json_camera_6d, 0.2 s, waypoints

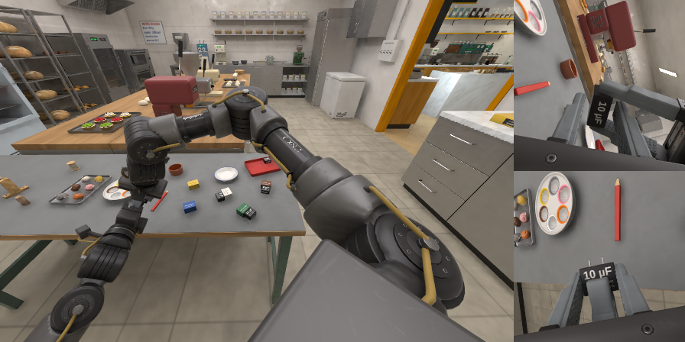R -376 82 578, -52 44 73, 85 35 39, 37. L -379 93 575, -12 -59 80, 50 -73 -46, 34. Camera 1391, 0 -81 -59
{"right": {"position": [-0.376, 0.082, 0.578], "rotation": [0.082, -0.826, 0.558, 0.852, 0.348, 0.390], "gripper": 0.037}, "left": {"position": [-0.379, 0.093, 0.575], "rotation": [-0.858, -0.345, -0.380, 0.499, -0.734, -0.461], "gripper": 0.034}}

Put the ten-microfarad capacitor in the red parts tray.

{"right": {"position": [-0.376, 0.081, 0.578], "rotation": [0.081, -0.824, 0.560, 0.853, 0.348, 0.389], "gripper": 0.000}, "left": {"position": [-0.379, 0.093, 0.575], "rotation": [-0.858, -0.345, -0.381, 0.499, -0.733, -0.462], "gripper": 0.046}}
